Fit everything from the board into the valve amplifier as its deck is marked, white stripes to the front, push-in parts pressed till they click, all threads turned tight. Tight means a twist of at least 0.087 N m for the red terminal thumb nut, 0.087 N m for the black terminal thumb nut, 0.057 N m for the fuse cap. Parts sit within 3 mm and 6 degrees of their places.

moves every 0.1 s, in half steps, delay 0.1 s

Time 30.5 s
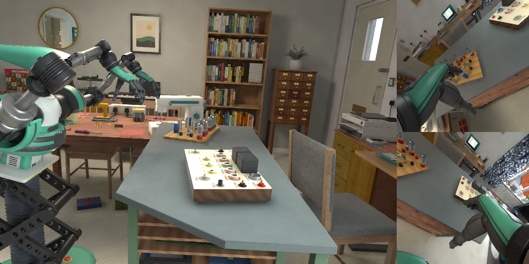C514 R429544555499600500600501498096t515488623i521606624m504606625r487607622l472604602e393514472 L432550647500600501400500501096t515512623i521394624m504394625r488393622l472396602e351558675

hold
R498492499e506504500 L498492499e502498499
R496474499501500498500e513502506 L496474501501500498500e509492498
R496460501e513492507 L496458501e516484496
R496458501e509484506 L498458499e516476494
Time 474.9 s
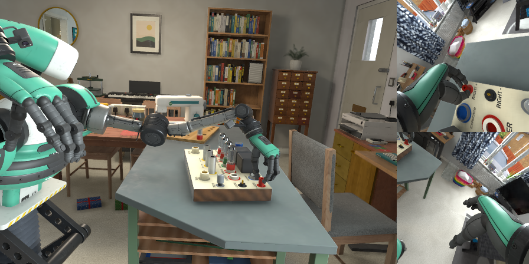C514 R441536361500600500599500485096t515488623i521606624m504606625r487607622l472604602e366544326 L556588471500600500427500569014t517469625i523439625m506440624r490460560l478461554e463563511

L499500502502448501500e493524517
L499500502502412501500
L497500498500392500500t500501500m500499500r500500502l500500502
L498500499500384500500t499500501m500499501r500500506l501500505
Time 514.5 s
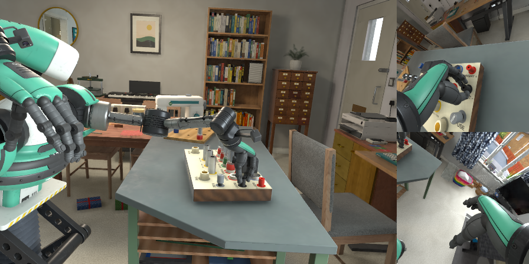C514 R441536361500600500599500485096t515488623i521606624m504606625r487607622l472604602e367544326 L540588468500600499437499423016t515469625i523439625m506437625r490460566l479461559e464557508

Lt501497499i500501499m500501499
L497502501501496503500t501490497i499505498m499505498r500500498l500499498
Lt502483494i498508497m499507496r500500497l500500497
Lt501487496i499507498m500506498r500500497l501500497
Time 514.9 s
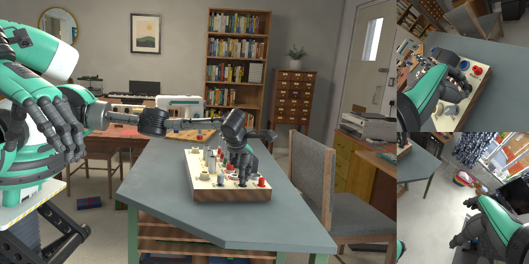C514 R441536361500600500599500485096t515488623i521606624m504606625r487607622l472604602e367544326 L540588468500600500460500408012t515466624i524440625m506439625r490460566l479461559e464554498

L498500499500504500500t501485495i499508497m500506497r500500497l501499497
L499500502500536500500t501487496m500505498r500500497l501499498e503508550
L499500502500576500500t500489496i498507498r500500497l500500498
L499500502498598499500t501488496r500500497l500500498
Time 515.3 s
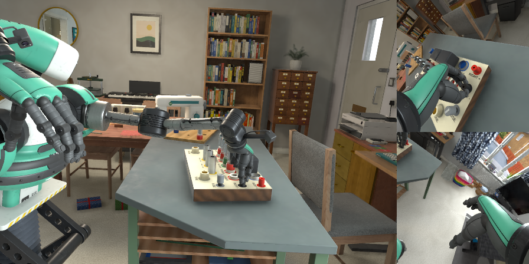C514 R441536361500600500599500485096t515488623i521606624m504606625r487607622l472604602e366544326 L540588468500600500451500413010t515465624i524441625m506439625r490460562l479460555e464555502

L501498503498606499500t501486495i498508497m500506497l500500498
L501498503498610499500t502484494i499509497m500507497r500499497l500499498e480512602
L502498501498612499500t502483494
L502498501498610499500t502482493r500499498l500499499
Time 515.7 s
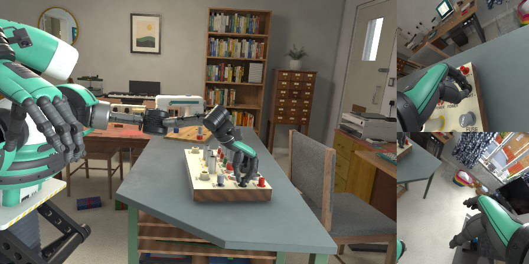C514 R441536361500600500599500485096t515488623i521606624m504606625r487607622l472604602e366544326 L540588468500600500404500470010t515466624i524441625m506440624r490460559l479460553e462559525

L502498501497610501500i498508497r500499499l500499499
L503496499497590498500m500507497r500499499
L504496498497560498500
L503496499497542498500
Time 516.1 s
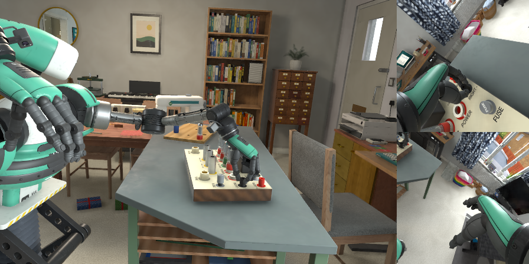C514 R441536361500600500599500485096t515488623i521606624m504606625r487607622l472604602e366544326 L540589469499600501410499544010t515465624i524442625m506440624r490459557l478459551e458561535

L501496498498536499500r499499499
L502496497498536499500e503494495
L502496497498536499500
L502496497498554499500
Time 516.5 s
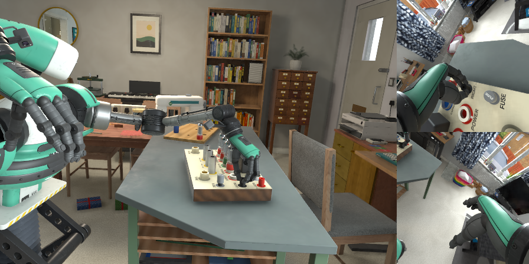C514 R441536361500600500599500485096t515488623i521606624m504606625r487607622l472604602e366544326 L540589469500600500427500568010t515466624i524442625m506440624r490458556l478459551e458561534

L504496498500584500500t502483494
L502496497498582499500t501492498i499504499m500503499
L501496496496552499500t499500500i500501500m500499500
L501496496498526499500t499501500i500499500
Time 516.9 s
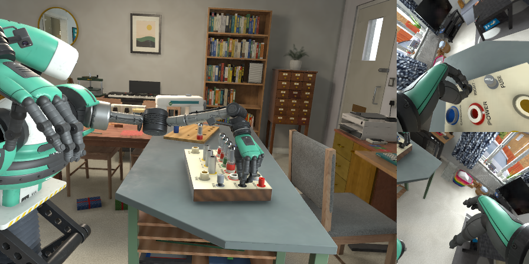C514 R441536361500600500599500485096t515488623i521606624m504606625r487607622l472604602e366544326 L540589469500600500468500595010t516466624i524442625m506441624r490458556l478459551e462559526

L501496498500512500500i500498500m500497500
L501498498500500500500t500501499i500497500m500497500
L501498498500488500500t500501499i500497500m500497500
L500498500502458501500m500499500
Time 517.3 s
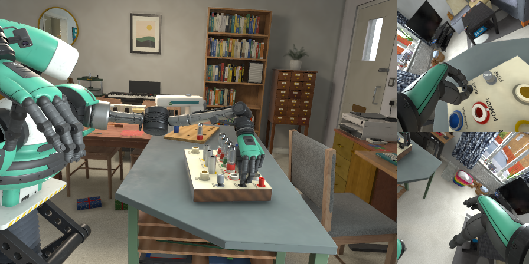C514 R441536361500600500599500485096t515488623i521606624m504606625r487607622l472604602e366544326 L540588468500600500479500598016t515470624i524440625m506438624r490458556l478459551e463558522

L499500502502422501500
L496500502502402501500e476512568
L497500501500396500500t500499500
L498498499500394500500i500499500m500499500r500501502l500501502
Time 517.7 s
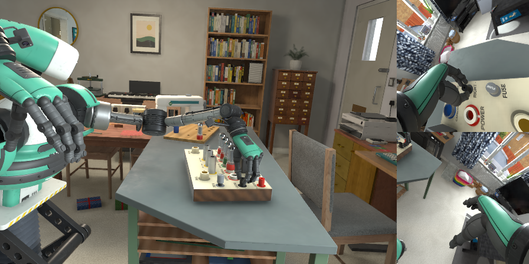C514 R441536361500600500599500485096t515488623i521606624m504606625r487607622l472604602e366544326 L540588469500600501435499576018t515471624i524438625m506437624r490458556l478459551e459561533

L499500497499392502500t500500501i500498500r501503503l501503503
L499500497499390502500t500501501m500499501r500501506l501502505
L499500497502388501500m500499501r500501504l500501503
L498498499502388501500r500500503l500500502e526482421
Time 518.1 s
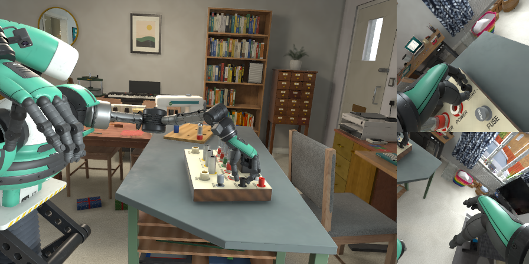C514 R441536361500600500599500485096t515488623i521606624m504606625r487607622l472604602e366544326 L540588469500600499400500508020t515471624i524436625m507436625r490460560l479461554e459560532

L498500499502388501500i500499500r500500502l500500502
L498500499503390502500t500494500i500504500m500505500r500500504l501500504
L498500499502396504500
L497500498502410504500t500494500m500505500
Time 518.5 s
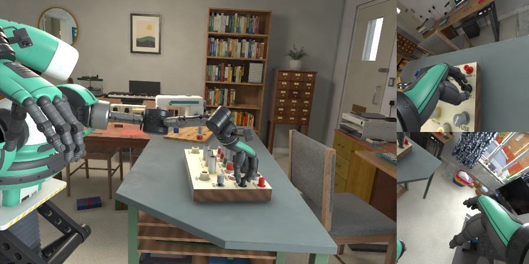C514 R441536361500600500599500485096t515488623i521606624m504606625r487607622l472604602e366544326 L540588469501600499426500433019t515470625i524436625m507436625r490460564l478461558e464557514

L497500498503446502500t500499499i500504500m500501499
L496500499502480501500t501494499i500501500m500503499
Lt501487496i499504499m499508497r500499498l500500498
Lt502482494i498507497m499511495r500500497l501500497
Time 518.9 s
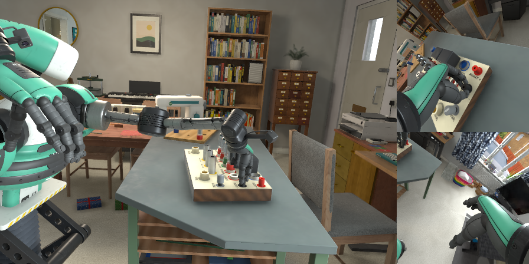C514 R441536361500600500599500485096t515488623i521606624m504606625r487607622l472604602e366544326 L540588468500600500461500408013t515467625i524440625m507438626r490460566l479461560e464553498

L498500499500508500500t501486495i499506498m499508496r500500497
L500500500500538500500t501485495i499507498m500508497r500500497l501499497e504508553
L499500502500568500500t501487496i499506498m500507497r500500497
L499500504500580500500m500508497r500500497l500500498
